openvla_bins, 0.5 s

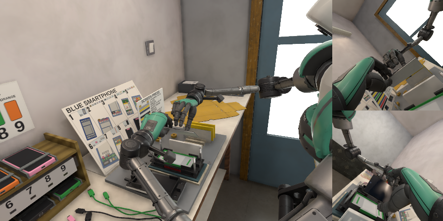R 61 59 712, -29 91 -30, -38 -39 -84, 74, tips 15 3 124, 24 92 125, 6 91 125, -10 40 66, -22 39 59. L 5 62 702, 31 23 92, -25 96 -16, 0, tips 15 -41 124, 24 -54 125, 5 -54 125, -10 -42 56, -22 -42 51. Base. Camera 494, -9 -92 -38

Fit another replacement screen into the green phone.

125 136 125 128 128 128 196 128 128 128 128 128 128 128 128 128 128 128 128 128 128 128 128 128 128 128 128 128 0 127 128 129 128 128 128 128 128 128 128 127 128 128 128 128 128 128 128
